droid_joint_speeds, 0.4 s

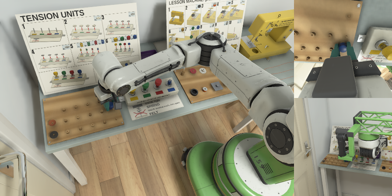R joints 98 75 -98 112 73 -89 88, 660 -365 14, 0 1 -100, -95 -30 0, 25. Torso joints 369. Base. Camera 722 42 704, -26 -49 -83, -95 30 12

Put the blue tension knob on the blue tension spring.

[0.02, 0.16, 0.16, 0.11, 0.21, -0.10, -0.01, 0.80, 0.000, 0.000, 0.000, 0.000]
